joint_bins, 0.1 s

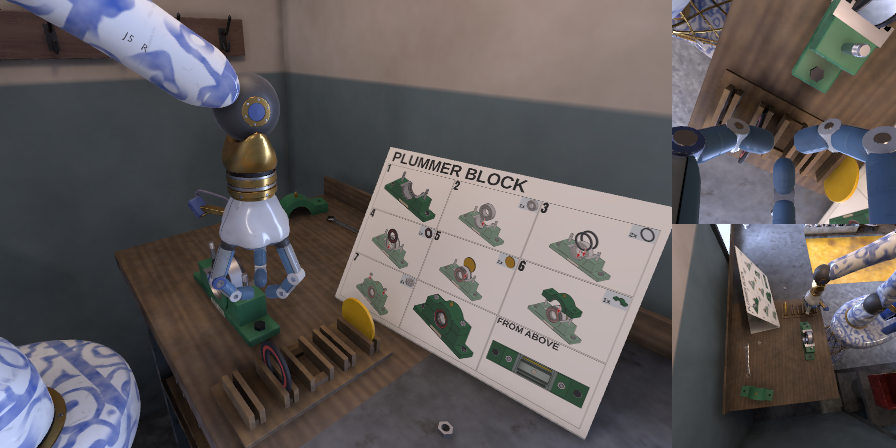R joints 15 3 -11 124 1 54 -9, 357 -144 974, -1 1 -100, 95 -31 -2, 19, tips 0 -18 133, 15 9 133, -15 9 133. Torso joints 497. Base. Camera 51 -475 1292, 75 50 -43, 56 -83 1

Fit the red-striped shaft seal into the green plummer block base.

134 129 123 128 128 126 117 34 128 128 128 128 128 128 128 128 128 128 128 128 128
